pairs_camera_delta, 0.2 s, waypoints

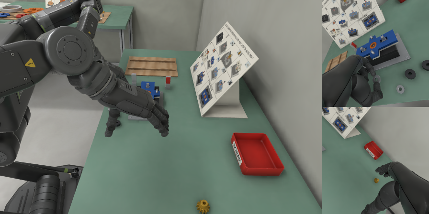R -57 48 472, -4 78 62, 97 -12 22, 96, tips 15 -12 123, 21 106 124, 4 106 125, -13 107 122, -28 104 102. L -184 -61 866, -4 81 59, -96 12 -23, 8, tips 18 -31 107, 18 -62 108, 6 -45 62, -10 -42 56, -22 -42 51. Base. Camera 557, 4 -78 -62

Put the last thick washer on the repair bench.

R: position x=+1 y=+0 z=+0 rotation rx=-0.1 ry=+0.0 rz=+0.0 | L: position x=-3 y=+35 z=+26 rotation rx=-0.9 ry=-0.1 rz=+0.1 grip=-8 thumb thumb_x=+0 thumb_y=-4 thumb_z=-2 index index_x=+1 index_y=+5 index_z=-2 middle middle_x=+0 middle_y=+1 middle_z=+1 ring ring_x=+0 ring_y=+0 ring_z=+0 little little_x=+0 little_y=+0 little_z=+0 | base forward=+0 left=+0 turn_left=+0.0
